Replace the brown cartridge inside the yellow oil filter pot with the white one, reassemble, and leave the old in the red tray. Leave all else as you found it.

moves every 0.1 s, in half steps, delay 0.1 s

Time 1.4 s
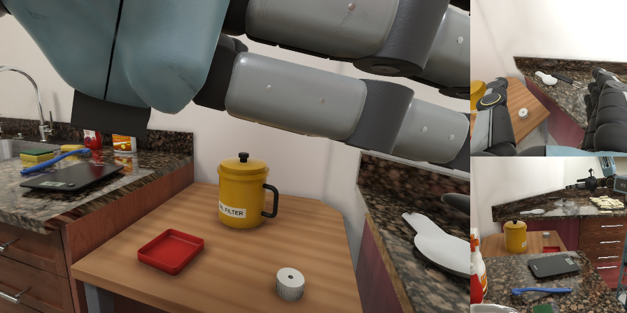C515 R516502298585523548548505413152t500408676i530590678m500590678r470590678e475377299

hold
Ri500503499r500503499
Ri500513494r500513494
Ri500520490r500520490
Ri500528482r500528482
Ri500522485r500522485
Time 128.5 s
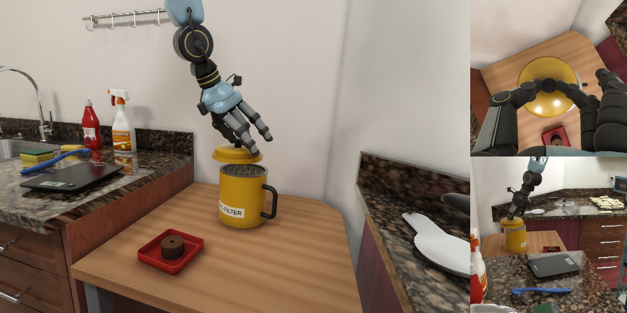C515 R501536422539586534568498426023t500477675i530596676m500523678r470595676e445371362

R519522467
R510532484
R502530496
R499524498502500499500
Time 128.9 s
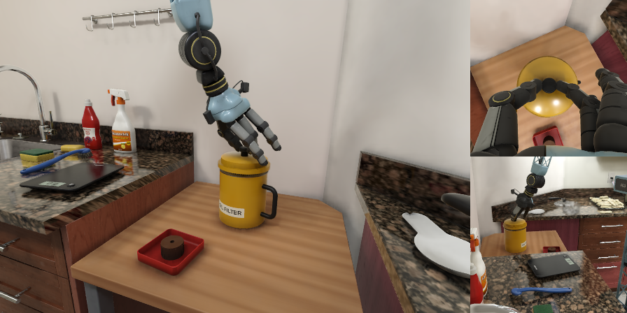C515 R504542418539586534568498426023t500477675i530596676m500523678r470595676e450374358

R499516498
R499512498
R500506500
hold
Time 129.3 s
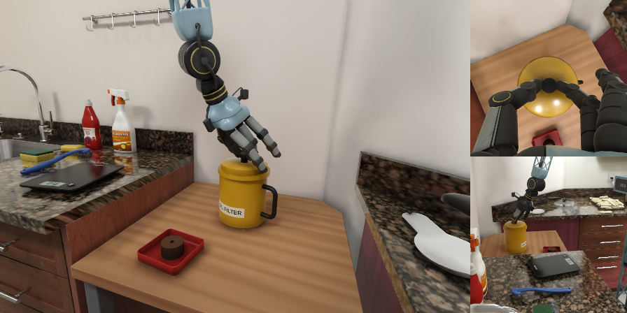C515 R504545417540585534568498426023t500477675i530596676m500523677r470595676e453378358

hold
R500502500t500511497i500499500m500483494
Rt500504499m500494498
Rt500499500i500501500m500501500
Ri500501500
Rt500499500
R500500500t500499500m500501500
R500492500t500497500m500502500
R499480498t500492500i500509495m500507500r500510495
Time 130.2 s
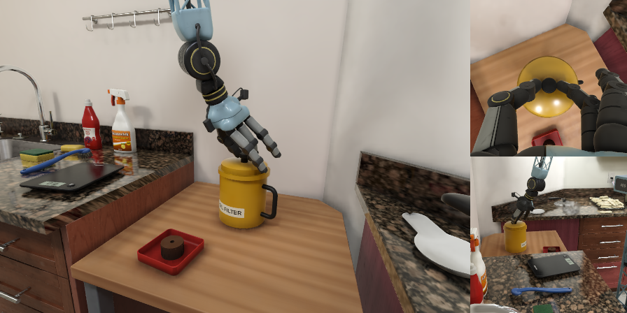C515 R504545417540585534568498426027t500475676i530596676m500525678r470595676e453378358

R495458497t500488500i500517491m500510500r500519489
R489442491t500487500i500520488m500512500r500520488
R473440476t500487500i500517488m500512500r500519487
R454446460t500488500i500512491m500512500r500513491
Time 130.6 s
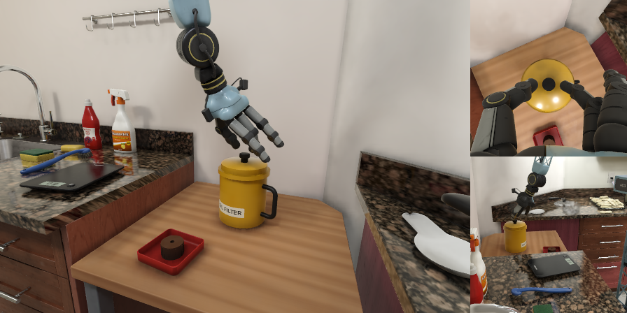C515 R502535416540585534568498426050t500463676i530613666m500536678r470613666e448368354

R444452451t500488500i500509493m500512500r500508494
R438460445t500487500m500512500r500504496
R444468448t500490500i500502498
R455472457r500504496
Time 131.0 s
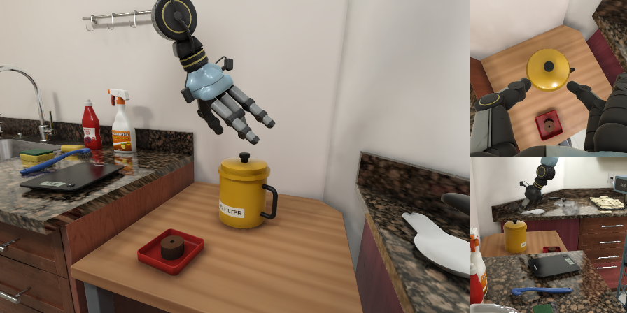C515 R490525405540585534568498426077t500450676i530624658m500550678r470621660e443356346

R467480471r500505496
R480490483i500503497
R492496494r500504496
R497500497r500501499
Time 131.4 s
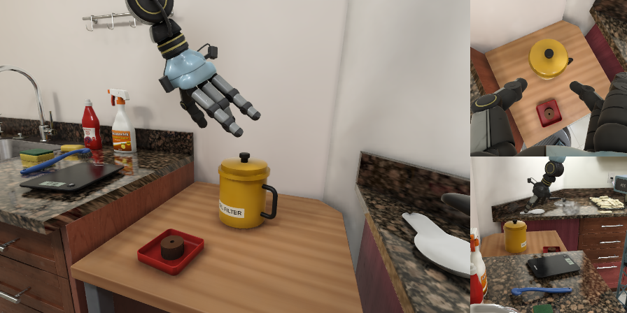C515 R484522399540585534568498426084t500446676i530622660m500553678r470623658e440352343

hold
hold
hold
hold
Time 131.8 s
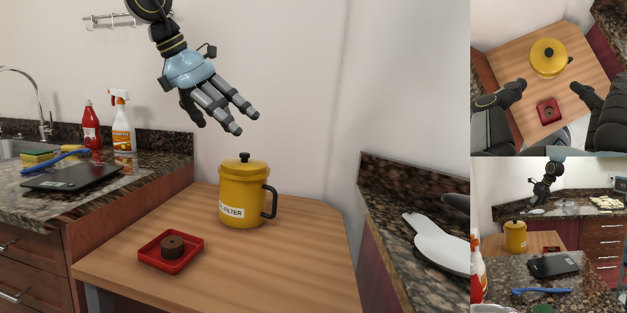C515 R483522399540585534568498426084t500445676i530622659m500553678r470625657e440352343

hold
hold
hold
hold
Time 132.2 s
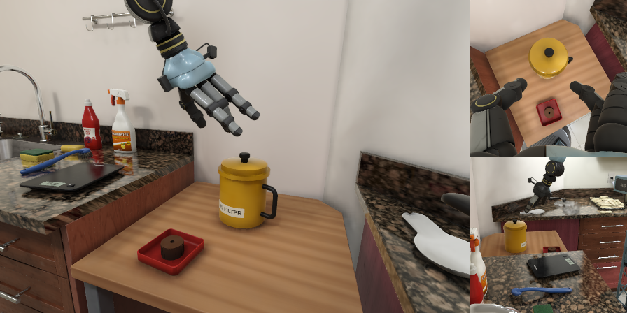C515 R483522399540585534568498426084t500445676i530622659m500553678r470625657e440352343

done
